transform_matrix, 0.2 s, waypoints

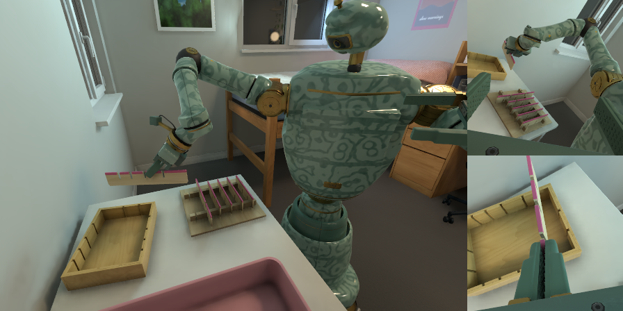R 425 -549 199, 20 -67 -71, -96 -29 1, 3. L 432 51 409, -19 -98 -7, -95 16 28, 110. Base. Camera 892 -161 520, -86 -25 -44, -27 96 -1
right matrix: 0.210 -0.958 0.196 0.425 -0.683 -0.287 -0.672 -0.549 0.700 0.007 -0.714 0.199; gripper: 0.003
left matrix: 0.268 -0.945 -0.188 0.432 -0.118 0.161 -0.980 0.051 0.956 0.284 -0.068 0.409; gripper: 0.110
base: 0.000 0.000 0.000

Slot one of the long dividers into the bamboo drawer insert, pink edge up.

right matrix: 0.369 -0.856 0.363 0.441 -0.611 -0.518 -0.599 -0.562 0.700 -0.001 -0.714 0.201; gripper: 0.000
left matrix: 0.268 -0.945 -0.187 0.431 -0.118 0.161 -0.980 0.051 0.956 0.284 -0.069 0.409
